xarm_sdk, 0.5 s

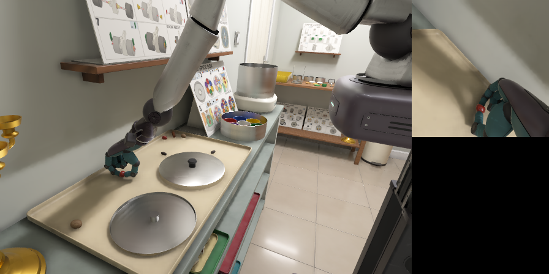R 657 189 7, 0 -1 -100, 97 24 0, 4, tips 18 31 106, 18 57 108, 7 43 69, -10 40 61, -21 39 55. Base. Camera 199 620 400, 38 -84 -40, -90 -43 4
arm.set_servo_cartesian([657.2, 189.3, 7.0, -179.9, 0.3, 104.1])
arm.set_gripper_position(34)
arm.move_thumb(17.7, 31.1, 105.6)
arm.move_index(18.5, 56.5, 108.1)
arm.move_middle(6.8, 43.3, 69.1)
arm.move_ring(-9.8, 39.8, 61.2)
arm.move_little(-21.1, 39.2, 55.0)
base.move(0.0, 0.0, 0.0)

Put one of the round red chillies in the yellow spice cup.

arm.set_servo_cartesian([657.2, 189.2, 27.8, -179.8, 0.3, 104.1])
arm.set_gripper_position(11)
arm.move_thumb(17.7, 31.5, 105.3)
arm.move_index(18.8, 52.5, 106.1)
arm.move_middle(6.8, 44.3, 65.3)
arm.move_ring(-9.8, 40.8, 58.2)
arm.move_little(-21.1, 40.2, 53.0)
base.move(0.0, -0.1, 0.0)
